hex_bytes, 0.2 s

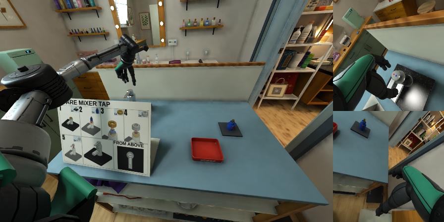R 417 366 47, 0 100 -1, 46 1 89, 96, tips 15 -12 123, 21 106 124, 4 106 125, -13 107 122, -28 104 102. L -229 257 622, 1 100 -1, 76 -1 -65, 63, tips 15 -8 124, 24 -86 125, 6 -85 125, -10 -40 67, -21 -39 60. Base. Head 27 32. Camera 487, -3 62 79, 100 5 0

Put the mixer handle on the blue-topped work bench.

8008008008008008000008008008008008008008008008008008008008008008007DA75889C7F77F377558E800800800800800800800800800800800800800800800800800800800800
